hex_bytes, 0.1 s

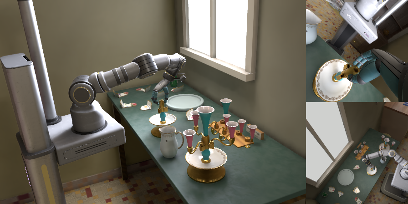R -3 592 1428, 1 100 -1, -95 0 -33, 29, tips 12 18 104, 20 60 105, 6 60 105. Base. Camera 761, -3 38 92, 100 7 0

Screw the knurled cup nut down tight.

8057FE8077F57E6834B638048448008007BF8008007BD7F9800800800
